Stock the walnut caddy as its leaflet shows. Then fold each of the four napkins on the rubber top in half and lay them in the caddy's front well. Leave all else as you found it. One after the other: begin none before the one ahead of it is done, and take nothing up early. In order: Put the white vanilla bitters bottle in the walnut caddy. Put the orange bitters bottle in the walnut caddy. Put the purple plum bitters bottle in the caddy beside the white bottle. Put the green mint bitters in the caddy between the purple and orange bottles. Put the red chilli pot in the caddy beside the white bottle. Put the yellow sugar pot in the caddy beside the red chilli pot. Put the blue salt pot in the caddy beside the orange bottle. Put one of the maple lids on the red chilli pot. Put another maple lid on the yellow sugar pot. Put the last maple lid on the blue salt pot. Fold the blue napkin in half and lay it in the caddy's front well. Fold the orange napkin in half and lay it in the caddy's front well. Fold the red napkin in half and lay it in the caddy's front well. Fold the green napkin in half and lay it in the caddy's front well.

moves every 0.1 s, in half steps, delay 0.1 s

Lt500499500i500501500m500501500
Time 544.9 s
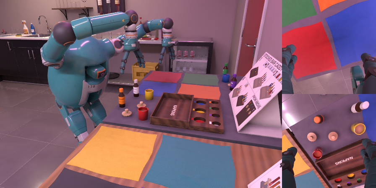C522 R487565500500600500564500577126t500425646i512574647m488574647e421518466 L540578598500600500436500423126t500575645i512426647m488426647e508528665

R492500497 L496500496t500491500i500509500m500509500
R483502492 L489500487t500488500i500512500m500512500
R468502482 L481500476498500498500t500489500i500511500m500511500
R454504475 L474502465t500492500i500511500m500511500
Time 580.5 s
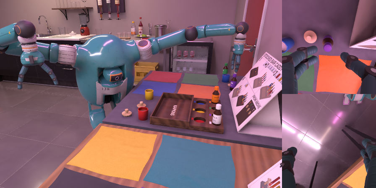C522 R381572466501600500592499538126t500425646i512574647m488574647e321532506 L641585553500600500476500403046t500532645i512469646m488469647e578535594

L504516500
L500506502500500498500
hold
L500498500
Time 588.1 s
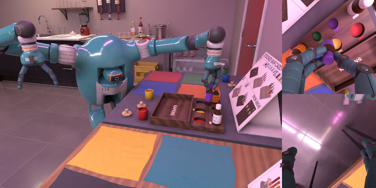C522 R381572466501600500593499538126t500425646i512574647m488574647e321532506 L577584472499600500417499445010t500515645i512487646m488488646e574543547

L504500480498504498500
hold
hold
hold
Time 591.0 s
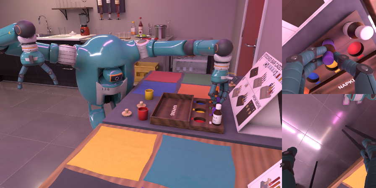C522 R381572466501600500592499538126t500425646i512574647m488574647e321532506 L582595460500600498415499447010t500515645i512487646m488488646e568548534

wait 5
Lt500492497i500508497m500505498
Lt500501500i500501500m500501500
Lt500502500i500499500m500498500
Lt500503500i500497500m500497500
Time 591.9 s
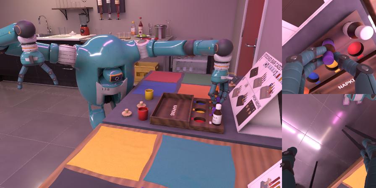C522 R381572466501600500592499538126t500425646i512574647m488574647e321532506 L582595460500600498415499447012t500516646i512487646m488487647e568548534

Lt500503500i500496500m500496500
Lt500507500i500491500m500491500
Lt500510500i500488500m500488500
Li500491500
hold
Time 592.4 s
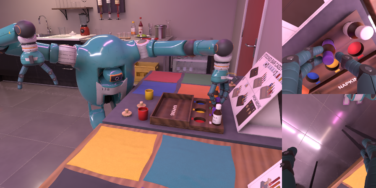C522 R381572466501600500592499538126t500425646i512574647m488574647e321532506 L582595460500600498415499447027t500523646i512479646m488479647e568548534

hold
hold
hold
L500482500t500505500i500494500m500495500
L500464502
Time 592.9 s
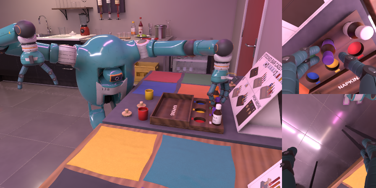C522 R381572466501600500592499538126t500425646i512574647m488574647e321532506 L582595460500600498415499447038t500528646i512474646m488473647e568548534

L503446508
L508440521500496500500i500498500
L517454550500488500500
L524476577500482498500
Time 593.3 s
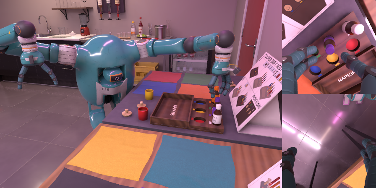C522 R381572466501600500593499538126t500425646i512574647m488574647e321532506 L582585462500600498416499446047t500533646i512468646m488469647e568543535

L530492592500478498500
L532496596500478500500
L532496596500478500500
L530496596500478500500
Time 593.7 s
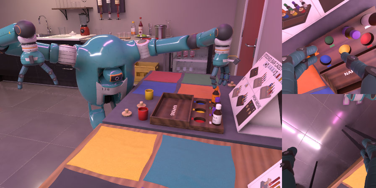C522 R381572466501600500592499538126t500425646i512574647m488574647e321532506 L588582478502600498424500435048t500533646i512468646m488468647e577542554

L530498598500478500500
L531498598500478498500
L531496598500478498500
L530496598500478500500
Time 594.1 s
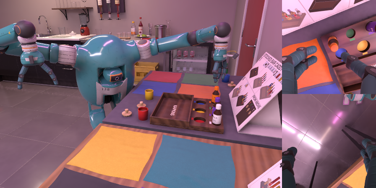C522 R381572466501600500592499538126t500425646i512574647m488574647e321532506 L596581501503600497437500422048t500533646i512468646m488468647e580539575

L530498596498478500500
L532498596500478498500
L532496596500478498500
L530496596500478500500
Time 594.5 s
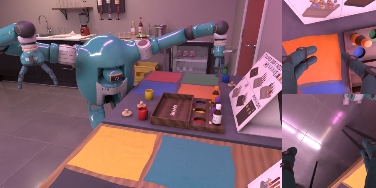C522 R381572466501600500592499538126t500425646i512574647m488574647e321532506 L603580522505600497451500413048t500533646i512468646m488468647e578533595

L530498598500478500500
L531498598500478498500e465478565
L531496598500476498500e465484561
L532496596498478498500
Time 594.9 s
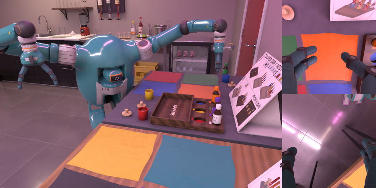C522 R381572466501600500592499538126t500425646i512574647m488574647e321533506 L610580543506600498466500406048t500533646i512468646m488468647e570527610

L534498596500478498500
L536500594500478498500
L545502589500480498500
L549506588500482498500
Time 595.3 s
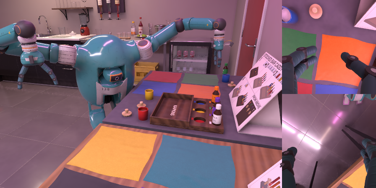C522 R381572466501600500593499538126t500425646i512574647m488574647e321532506 L618579564508600498482500402048t500533646i512468646m488468647e563523621

L553508586500482496500
L553508586500482496500e495506511
L553508586500482496500e501510506
L555508585502482496500e504508498
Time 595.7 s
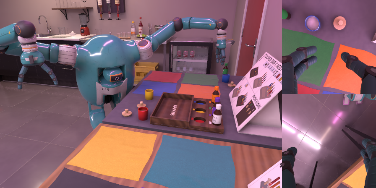C522 R381572466501600500592499538126t500425646i512574647m488574647e321532506 L629581583510599499496500400048t500533646i512468646m488468647e561523624

L555506585502482496500e509508493
L553508584500482496500e513512491
L553508586500482496500
L553508584500482496500
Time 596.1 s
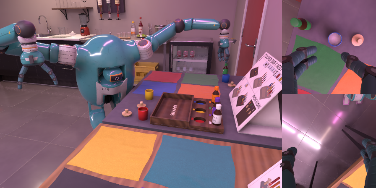C522 R381572466501600500593499538126t500425646i512574647m488574647e321532506 L641582601512599501509500400048t500533646i512468646m488468647e563525623

L552508580500482496500
L548510574502484496500
L531516550502490496500
L515520524
